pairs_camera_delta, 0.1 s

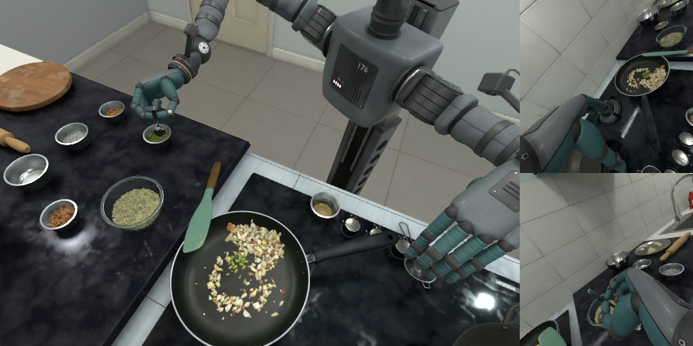R -231 -113 639, 10 97 -24, -97 4 -24, 0, tips 18 36 106, 19 53 108, 6 44 67, -10 42 60, -21 41 54. L 260 87 420, -3 59 81, 82 -45 36, 96, tips 15 12 123, 21 -106 124, 4 -106 125, -13 -107 122, -28 -104 102. Camera 628, 3 -59 -80

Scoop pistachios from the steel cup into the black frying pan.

R: position x=-23 y=-10 z=+32 rotation rx=-0.1 ry=+2.4 rz=+3.2 grip=+1 thumb thumb_x=-1 thumb_y=+3 thumb_z=-1 index index_x=+1 index_y=-5 index_z=-4 middle middle_x=+0 middle_y=+0 middle_z=+0 ring ring_x=+0 ring_y=+0 ring_z=+0 little little_x=+0 little_y=+0 little_z=+0 | L: position x=+0 y=+0 z=+0 rotation rx=-0.1 ry=+0.0 rz=+0.0
